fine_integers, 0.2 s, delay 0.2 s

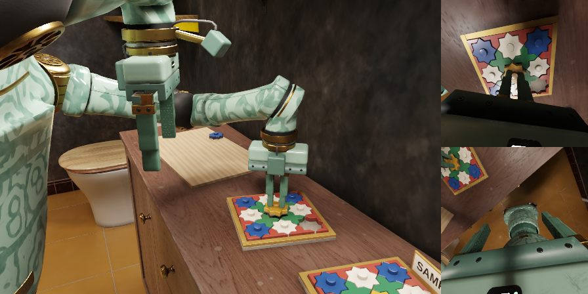R 412 3 1000, 0 0 -100, 0 -100 0, 110. L 596 194 802, -1 0 -100, 98 -21 -1, 13. Base. Camera 515 -450 1169, -5 93 -36, 100 4 -3
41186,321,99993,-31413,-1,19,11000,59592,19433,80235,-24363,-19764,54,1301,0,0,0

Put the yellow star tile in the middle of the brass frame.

41170,329,100001,-31413,0,6,11000,59600,19447,79144,-24434,-19673,62,27,1,0,0
